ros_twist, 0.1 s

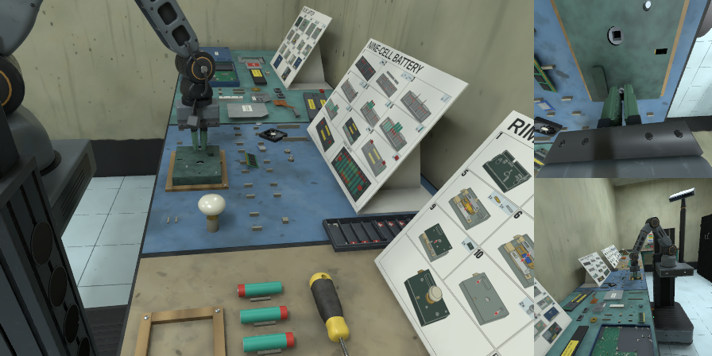R 214 -341 842, -1 1 -100, -12 99 1, 8. Base. Camera -597 -371 1225, 85 -15 -51, -15 -99 4

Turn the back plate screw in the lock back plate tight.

twist: {linear: {x: 0.003, y: 0.008, z: -0.001}, angular: {x: 0.01, y: 0.01, z: -0.04}}
gripper: {position: 0.023}
cmd_vel: {linear: {x: 0.000, y: 0.000}, angular: {z: 0.00}}
